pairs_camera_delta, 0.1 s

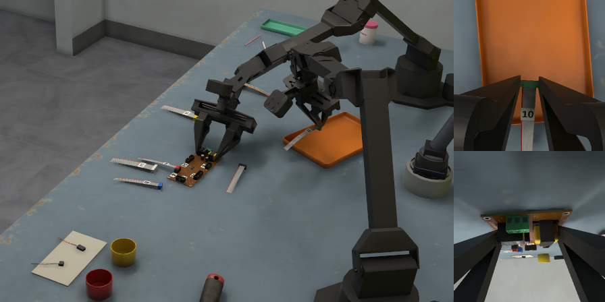R -43 2 1572, -41 88 -25, 88 30 -36, 46. L 207 -66 1619, 23 68 69, 55 49 -67, 16. Camera 857, 8 -84 -53

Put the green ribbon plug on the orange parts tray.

R: rotation rx=+0.0 ry=-0.1 rz=+0.1 grip=-10 | L: position x=+22 y=-1 z=+30 rotation rx=-1.2 ry=+4.2 rz=+2.1 grip=-10
